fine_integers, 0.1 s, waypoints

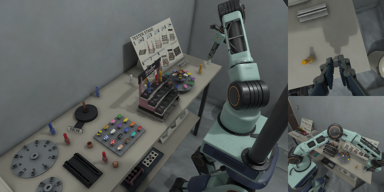R 370 -552 106, 24 0 -97, -1 -100 0, 13. Base. Camera -21 687 796, 46 -60 -65, -79 -61 0
36985,-55188,10598,-31153,101,-3796,1288,0,0,0

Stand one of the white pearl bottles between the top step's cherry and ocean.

36948,-55200,10673,-31137,70,-3782,795,39,3,-1
